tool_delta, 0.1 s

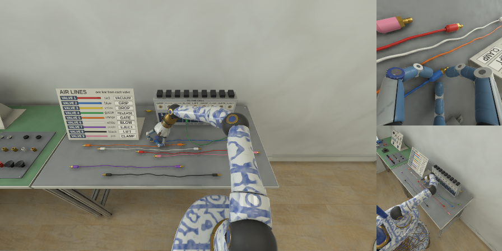R -199 736 543, -53 84 -11, -59 -27 76, 28, tips 0 -22 132, 19 11 133, -19 11 133. Base. Head 0 48. Camera 1594, 0 74 67, 100 0 0

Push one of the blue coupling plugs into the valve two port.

R498500503499500499501t500500501i499500500m500500500 B500500500 E500500
